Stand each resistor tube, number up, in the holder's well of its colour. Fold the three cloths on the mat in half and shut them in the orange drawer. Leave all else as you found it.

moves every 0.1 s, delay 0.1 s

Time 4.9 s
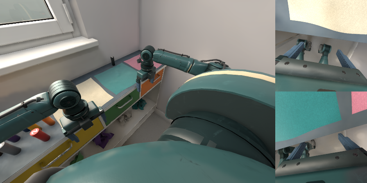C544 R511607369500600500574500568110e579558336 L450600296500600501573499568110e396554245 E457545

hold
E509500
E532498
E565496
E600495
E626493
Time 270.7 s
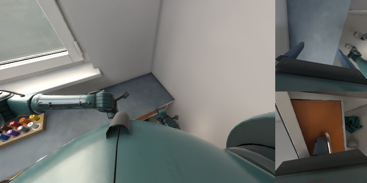C551 R535672342477554581524584451000e565611233 L466625319497593537534536413109e395562285 E492552

R511489479495500498508
R513486476494500497500
R513484476494500497522
R512482477493500496500
R510480479492500496534
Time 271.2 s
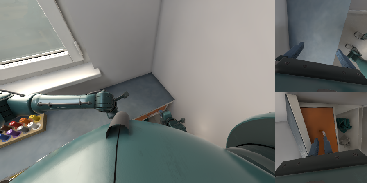C551 R541665331480563575528577443022e570607222 L466625319497593537534536413109e395562286 E492552

R509477481492500496500
R508475484491500496535e510493491
R505473489491499496500e509497497
R501471494492499496535e505500503
R498470499493500496500e501504510
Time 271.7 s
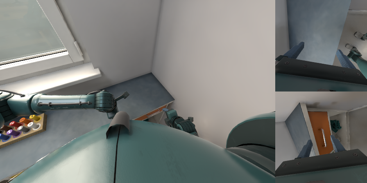C551 R544652322484575565534565432067e574604215 L466625319497593537534536413109e395562286 E492552

R496470502493500497533e499507516
R495472503493499497500e497508520
R495473504493499498521e496508522
R497479503495500498500e497506518
R498487502497500499500
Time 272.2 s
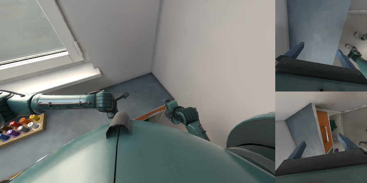C551 R542637324488583555538555425110e573607223 L466625319497593537534536413109e395562286 E492552

hold
R500498500
hold
hold
hold
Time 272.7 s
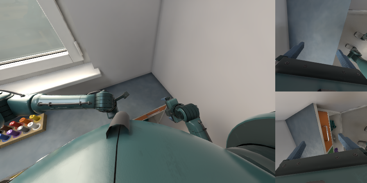C551 R542635324489584553538553424110e573608226 L466625319497593537534536413109e395562286 E492552

hold
hold
hold
hold
hold
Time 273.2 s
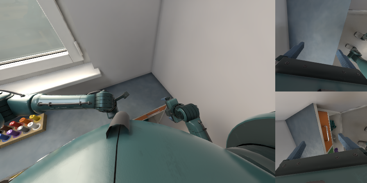C551 R542635324489584553538553424110e573608226 L466625319497593537534536413109e395562286 E492552

done
